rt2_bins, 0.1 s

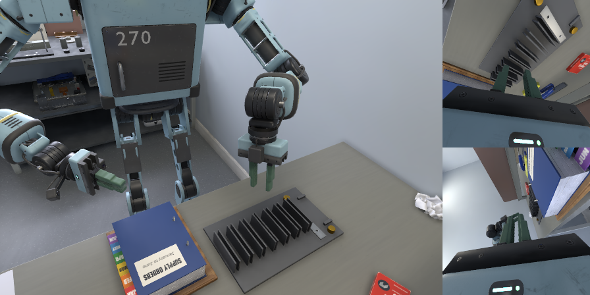R 394 -168 879, 70 71 -4, -6 -1 -100, 9. L 517 163 890, 27 -1 -96, 80 56 21, 31. Base. Camera 930 -164 1385, -71 35 -61, 40 91 7

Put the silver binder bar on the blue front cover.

0 128 128 128 128 128 128 233 128 128 128 128 128 128 182 130 128 128
